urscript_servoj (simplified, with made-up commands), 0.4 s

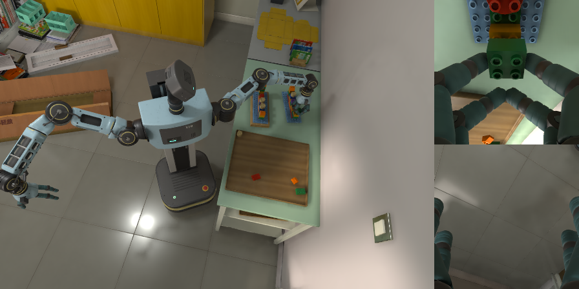R joints 32 130 -58 84 -54 78 50, 214 -670 229, 0 0 -100, 0 100 0, 112, tips 19 -66 131, 19 66 131, -19 66 131, -19 -66 131. L joints 88 127 -99 54 -68 82 -3, 38 753 99, 23 -7 -97, 30 95 0, 26, tips 19 21 131, 19 -21 131, -19 -7 127, -19 6 126. Torso joints 642. Base. Camera 747 -87 1358, -44 19 -88, 31 95 5
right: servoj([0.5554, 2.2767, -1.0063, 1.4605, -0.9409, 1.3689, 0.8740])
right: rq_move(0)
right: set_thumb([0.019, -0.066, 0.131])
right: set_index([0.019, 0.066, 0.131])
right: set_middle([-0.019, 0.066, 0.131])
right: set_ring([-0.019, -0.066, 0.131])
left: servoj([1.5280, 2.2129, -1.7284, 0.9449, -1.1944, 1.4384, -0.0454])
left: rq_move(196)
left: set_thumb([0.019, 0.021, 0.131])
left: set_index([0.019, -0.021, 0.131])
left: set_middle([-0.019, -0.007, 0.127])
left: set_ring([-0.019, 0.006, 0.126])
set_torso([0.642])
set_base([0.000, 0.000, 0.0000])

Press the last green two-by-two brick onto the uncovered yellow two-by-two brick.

left: servoj([1.5318, 2.2164, -1.7397, 0.9556, -1.1914, 1.4343, -0.0310])
left: rq_move(231)
left: set_thumb([0.019, 0.010, 0.127])
left: set_index([0.019, -0.001, 0.124])
left: set_middle([-0.019, -0.003, 0.125])
left: set_ring([-0.019, 0.001, 0.124])
